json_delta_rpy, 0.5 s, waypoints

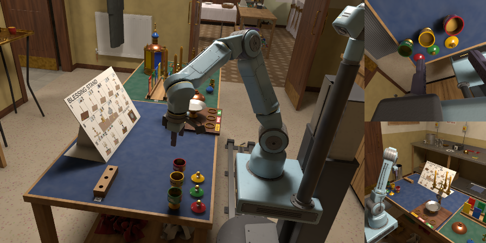R 440 260 206, 4 0 -100, -22 -98 -1, 64. Base. Camera 331 1065 731, 9 -87 -48, -99 -14 6

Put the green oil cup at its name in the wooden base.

{"arm": {"position": {"x": -15.5, "y": 118.4, "z": -117.9}, "rotation": {"roll": 0.0, "pitch": 1.9, "yaw": -2.8}}, "base": {"forward": 0.0, "left": 0.2, "turn_left": 0.0}}
